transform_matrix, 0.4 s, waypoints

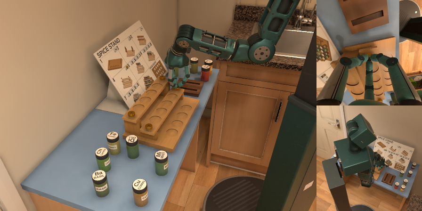R 347 265 96, -1 -1 -100, -100 7 1, 8, tips 0 -12 153, 11 6 153, -11 6 152. Base. Camera -496 797 680, 73 -38 -57, -48 -88 -3
matrix: -0.074 -0.997 -0.010 0.347 -0.997 0.074 -0.010 0.265 0.011 0.010 -1.000 0.096; gripper: 0.008; thumb: 0.000 -0.012 0.153; index: 0.011 0.006 0.153; middle: -0.011 0.006 0.152
base: 0.000 0.000 0.000

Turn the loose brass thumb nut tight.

matrix: 0.409 -0.912 0.000 0.349 -0.912 -0.409 -0.004 0.264 0.004 0.002 -1.000 0.088; middle: -0.011 0.006 0.153
base: 0.001 0.000 0.001
